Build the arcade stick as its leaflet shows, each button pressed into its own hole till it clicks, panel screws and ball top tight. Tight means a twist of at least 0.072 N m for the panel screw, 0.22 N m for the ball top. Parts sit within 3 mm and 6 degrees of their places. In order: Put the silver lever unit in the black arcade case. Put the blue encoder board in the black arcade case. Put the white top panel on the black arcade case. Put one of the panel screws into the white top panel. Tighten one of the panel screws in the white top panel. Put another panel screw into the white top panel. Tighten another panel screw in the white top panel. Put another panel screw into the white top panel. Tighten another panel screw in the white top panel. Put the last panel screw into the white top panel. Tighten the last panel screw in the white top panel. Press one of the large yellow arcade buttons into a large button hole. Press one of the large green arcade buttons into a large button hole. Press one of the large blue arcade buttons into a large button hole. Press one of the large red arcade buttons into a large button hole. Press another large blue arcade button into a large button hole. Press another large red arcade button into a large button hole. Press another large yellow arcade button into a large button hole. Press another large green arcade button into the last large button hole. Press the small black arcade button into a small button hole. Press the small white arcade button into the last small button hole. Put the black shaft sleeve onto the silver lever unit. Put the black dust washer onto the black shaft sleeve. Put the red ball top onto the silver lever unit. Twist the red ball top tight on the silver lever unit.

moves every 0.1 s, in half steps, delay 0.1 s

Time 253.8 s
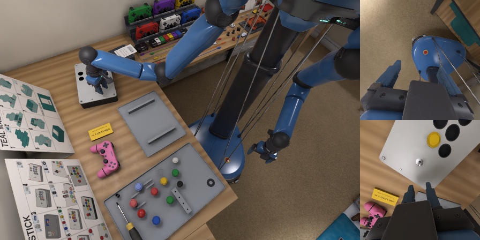C561 R423713399499600500540500592030e500675402 L629753332500600500411500545094e663670400

R541500384
R534500382
R535502384499500498500
R538502387
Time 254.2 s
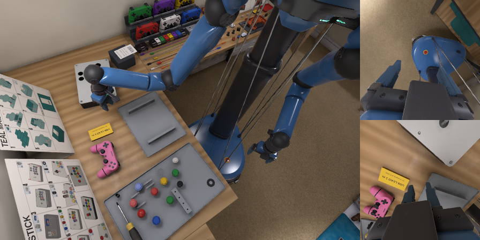C561 R432713374499600501540500592030e507678393 L629753332500600500411500545094e663670400

R544500387
R549498391
R557498394
R563500397
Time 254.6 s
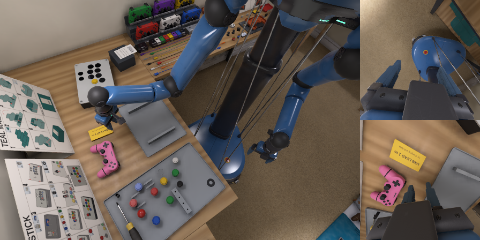C561 R442713350500600501540500592030e510678385 L629753332500600500411500545094e663670400

R569500402
R575500405
R580500412
R584500416
